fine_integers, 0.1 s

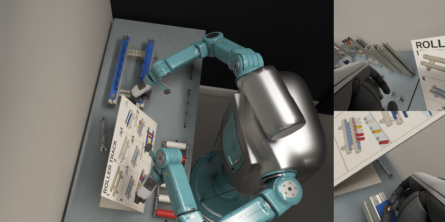R 465 -331 857, -1 -1 -100, 98 20 -1, 8, tips 17 30 106, 18 64 108, 6 43 74. L 492 147 1049, 0 0 -100, -70 -71 0, 9, tips 18 -30 106, 18 -64 108, 6 -44 74. Base. Camera 510 421 2365, -10 -41 -91, -99 14 4
46523,-33097,85714,-19890,-24280,164,819,1714,3047,10648,1786,6386,10756,631,4347,7359,49241,14655,104948,29041,-11970,-12,869,1759,-3015,10614,1760,-6410,10758,644,-4359,7390,0,0,0

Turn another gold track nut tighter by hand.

46667,-33107,85814,-14511,-27789,1,782,1663,3084,10656,1757,6297,10756,629,4362,7389,49269,14673,104925,29042,-11968,-16,920,1801,-2984,10599,1725,-6398,10743,642,-4366,7408,-4,5,-3
